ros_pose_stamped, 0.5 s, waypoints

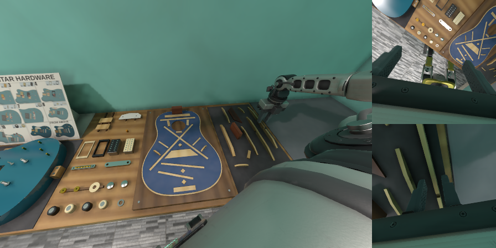R 300 -625 37, 0 0 -100, -42 -91 0, 28. L 458 159 497, 0 0 -100, 0 -100 0, 110. Base. Head -31 46. Camera 109 -41 492, 59 -35 -72, -51 -86 0
right_pose: {position: {x: 0.2995, y: -0.6246, z: 0.0370}, orientation: {x: 0.976, y: -0.216, z: -0.002, w: 0.001}}
right_gripper: {position: 0.0278}
left_pose: {position: {x: 0.4582, y: 0.1590, z: 0.4966}, orientation: {x: 1.000, y: 0.000, z: 0.000, w: 0.000}}
left_gripper: {position: 0.1100}
base: {forward: 0.0000, left: 0.0000, turn_left: 0.000}
head: {pan: -0.539, tilt: 0.810}

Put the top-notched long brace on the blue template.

right_pose: {position: {x: 0.2997, y: -0.6241, z: 0.0184}, orientation: {x: 0.976, y: -0.216, z: -0.002, w: 0.001}}
right_gripper: {position: 0.0188}
left_pose: {position: {x: 0.4583, y: 0.1589, z: 0.4966}, orientation: {x: 1.000, y: 0.000, z: 0.000, w: 0.000}}
head: {pan: -0.537, tilt: 0.808}
